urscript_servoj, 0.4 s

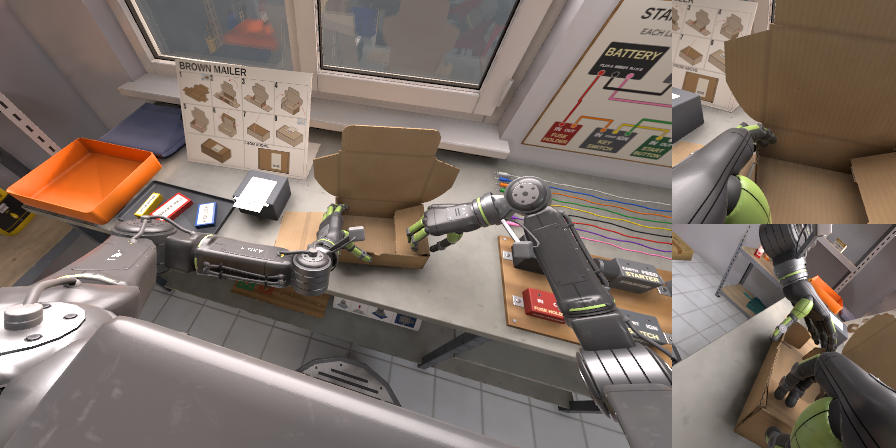R joints 38 28 -34 88 85 -87 -63, 448 -97 71, -3 16 -99, -14 98 16, 28, tips 15 26 123, 23 70 125, 6 69 123, -10 40 65, -21 39 59. L joints 43 39 -86 123 -14 -80 141, 447 67 64, 48 -52 -70, -79 -60 -10, 96, tips 15 29 113, 21 -120 115, 6 -124 114, -13 -125 110, -28 -113 96. Torso joints 395. Base. Head 16 54. Camera 91 20 594, 56 16 -81, 28 -96 0
servoj([0.6683, 0.4907, -0.6008, 1.5403, 1.4893, -1.5129, -1.0985]) # right
rq_move(180) # right
set_thumb([0.015, 0.026, 0.123]) # right
set_index([0.023, 0.070, 0.125]) # right
set_middle([0.006, 0.069, 0.123]) # right
set_ring([-0.010, 0.040, 0.065]) # right
set_little([-0.021, 0.039, 0.059]) # right
servoj([0.7567, 0.6842, -1.5080, 2.1532, -0.2466, -1.4039, 2.4666]) # left
rq_move(0) # left
set_thumb([0.015, 0.029, 0.113]) # left
set_index([0.021, -0.120, 0.115]) # left
set_middle([0.006, -0.124, 0.114]) # left
set_ring([-0.013, -0.125, 0.110]) # left
set_little([-0.028, -0.113, 0.096]) # left
set_torso([0.395])
set_base([0.000, 0.000, 0.0000])
set_head([0.2801, 0.9473])

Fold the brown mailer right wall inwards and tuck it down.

servoj([0.7049, 0.4830, -0.6991, 1.5778, 1.3360, -1.5293, -1.0069]) # right
rq_move(188) # right
set_thumb([0.016, 0.030, 0.123]) # right
set_index([0.023, 0.068, 0.125]) # right
set_middle([0.006, 0.070, 0.124]) # right
set_ring([-0.010, 0.041, 0.063]) # right
set_little([-0.021, 0.039, 0.057]) # right
servoj([0.7557, 0.6822, -1.5066, 2.1518, -0.2427, -1.4033, 2.4694]) # left
set_middle([0.004, -0.122, 0.114]) # left
set_ring([-0.013, -0.123, 0.111]) # left
set_little([-0.028, -0.114, 0.096]) # left
set_base([0.000, 0.000, -0.0001])
